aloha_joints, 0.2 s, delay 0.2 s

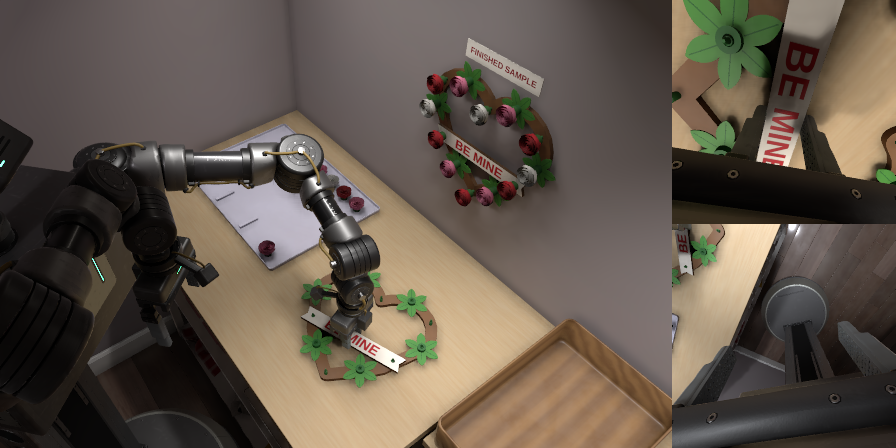R joints 135 0 -86 116 -69 41 -145, 316 21 418, 0 0 -100, 0 -100 0, 110. L joints 82 31 -108 82 -67 -3 -60, 554 273 24, 0 0 -100, 37 93 -1, 37. Torso joints 773. Base. Camera 700 -454 1190, -16 67 -72, 98 22 -2
[1.435, 0.537, -1.893, 1.429, -1.166, -0.056, -1.048, 0.34, 2.357, 0.003, -1.509, 2.025, -1.205, 0.716, -2.526, 1.00, 0.773, 0.000, 0.000, 0.000]

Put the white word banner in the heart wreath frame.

[1.436, 0.537, -1.893, 1.429, -1.167, -0.055, -1.048, 0.45, 2.357, 0.003, -1.509, 2.025, -1.205, 0.716, -2.526, 1.00, 0.773, 0.000, 0.000, 0.000]
